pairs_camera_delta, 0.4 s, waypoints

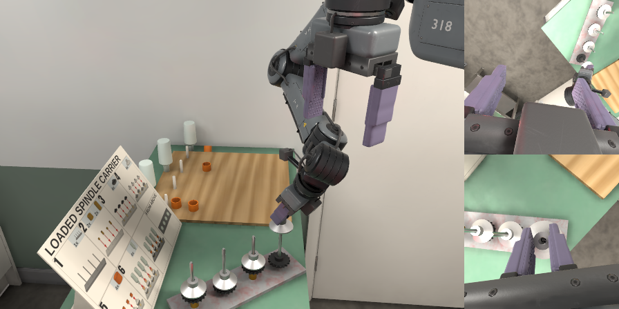R 117 144 919, -35 60 72, 70 -35 63, 23. L 141 -44 499, 2 88 47, -54 -39 74, 94. Base. Camera 738, -1 -88 -47

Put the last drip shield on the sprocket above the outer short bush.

R: position x=+1 y=+31 z=+17 grip=-10 | L: position x=+0 y=+0 z=+0 | base forward=+0 left=+0 turn_left=+0.0
